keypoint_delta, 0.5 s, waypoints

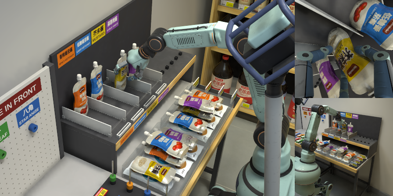R -59 929 1432, -54 79 29, -70 -61 37, 57, tips 0 -37 147, 31 18 146, -32 19 147. Base. Camera 1214, 3 60 80, 100 -4 0

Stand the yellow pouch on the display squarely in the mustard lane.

R500499500490491505511509494i496501499m505500499 B500500500
